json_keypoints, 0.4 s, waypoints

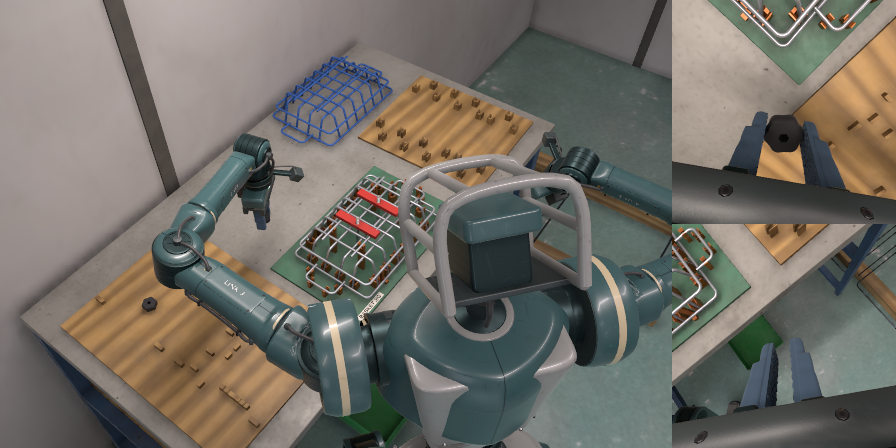R 457 -299 184, 48 13 -87, 25 -97 0, 14. L 531 294 164, 1 0 -100, -95 33 -1, 32. Base. Camera -456 284 1290, 64 -10 -77, -19 -98 -3
{"right": {"points": [399.4, -314.7, 287.8, 453.1, -283.0, 183.9, 461.6, -315.4, 183.8]}, "left": {"points": [530.0, 293.8, 283.6, 506.4, 302.8, 163.5, 555.7, 285.8, 163.8]}, "base": [0.0, 0.0, 0.000]}

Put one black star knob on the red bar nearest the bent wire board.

{"right": {"points": [399.4, -314.6, 288.3, 453.1, -282.9, 184.5, 461.6, -315.3, 184.4]}, "left": {"points": [556.3, 133.9, 284.3, 546.6, 135.0, 164.2, 567.7, 131.3, 164.4]}}
